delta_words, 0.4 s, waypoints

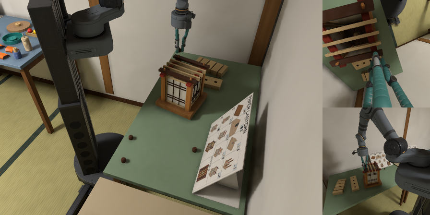R 98 714 1210, -1 100 -1, -100 -1 3, 21. Base. Camera 999, 0 69 73, 100 0 0

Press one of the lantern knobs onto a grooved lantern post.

R right 1 down 10 tipaway 1 tipright 1 close 20 B500500500
